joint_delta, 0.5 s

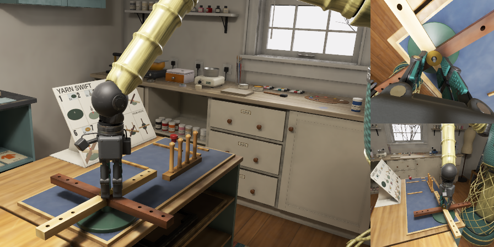R joints 109 -1 35 85 -53 -41 35, 770 98 97, 0 0 -100, 40 -92 0, 34. Torso joints 845. Base. Camera 376 867 525, 25 -93 -28, -96 -27 4

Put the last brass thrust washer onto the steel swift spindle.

R498499498499499503501512 B500500500
